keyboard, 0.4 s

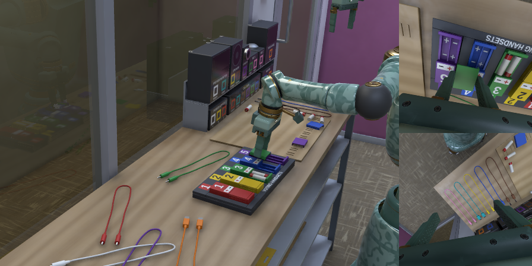R 574 445 2094, 0 100 0, -76 0 -65, 110. L 213 689 1459, -11 99 7, -47 1 -89, 41. Base. Camera 1555, 2 40 92, 100 -4 0

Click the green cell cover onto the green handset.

L> a8 f3 s76 i1 e1 j2 x7
